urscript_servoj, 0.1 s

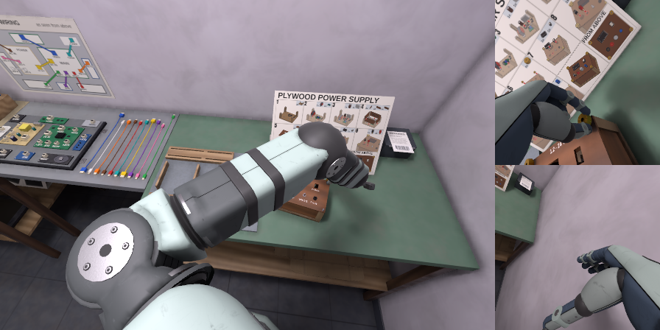R joints 166 -1 -85 100 -79 -37 -11, 331 -455 549, 0 0 -100, 100 0 0, 81, tips 13 -10 103, 18 89 104, 3 90 105, -11 90 102. L joints 99 -13 6 63 30 -7 35, 637 157 96, 0 0 -100, -84 -55 0, 1, tips 8 -29 105, 20 -47 105, 5 -38 59, -9 -35 51. Torso joints 839. Base. Head 43 52. Camera 109 49 765, 45 42 -79, 69 -73 0
servoj([2.8902, -0.0247, -1.4904, 1.7504, -1.3722, -0.6483, -0.1926]) # right
rq_move(0) # right
set_thumb([0.013, -0.010, 0.103]) # right
set_index([0.018, 0.089, 0.104]) # right
set_middle([0.003, 0.090, 0.105]) # right
set_ring([-0.011, 0.090, 0.102]) # right
servoj([1.7329, -0.2341, 0.1037, 1.1041, 0.5203, -0.1164, 0.6110]) # left
rq_move(250) # left
set_thumb([0.008, -0.029, 0.105]) # left
set_index([0.020, -0.047, 0.105]) # left
set_middle([0.005, -0.038, 0.059]) # left
set_ring([-0.009, -0.035, 0.051]) # left
set_torso([0.839])
set_base([0.000, 0.000, 0.0000])
set_head([0.7566, 0.9063])

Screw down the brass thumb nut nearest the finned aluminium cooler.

servoj([2.8891, -0.0266, -1.4891, 1.7506, -1.3719, -0.6478, -0.1912]) # right
servoj([1.7307, -0.2322, 0.1018, 1.1007, 0.5189, -0.1164, 0.6090]) # left
rq_move(255) # left
set_thumb([0.004, -0.031, 0.105]) # left
set_index([0.023, -0.046, 0.105]) # left
set_base([0.000, 0.000, -0.0001])
